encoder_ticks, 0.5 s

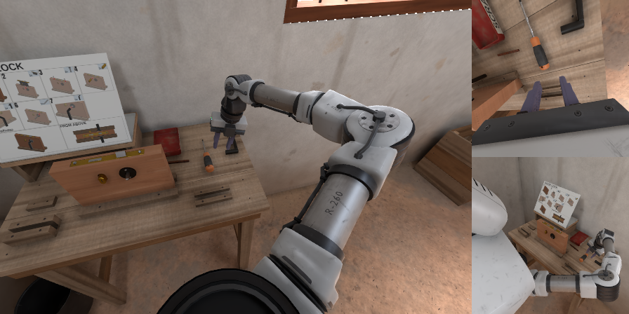R joints 52 104 -100 93 -63 71 32, 784 -4 140, 0 26 -97, 5 -96 -26, 36. Torso joints 690. Base. Camera 250 -7 642, 68 -6 -73, -9 -100 0
2639,3235,908,3101,1328,2852,2409,36,690,0,0,2048

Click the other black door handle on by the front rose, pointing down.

2536,3189,809,2794,1450,2882,2862,36,690,0,0,2048
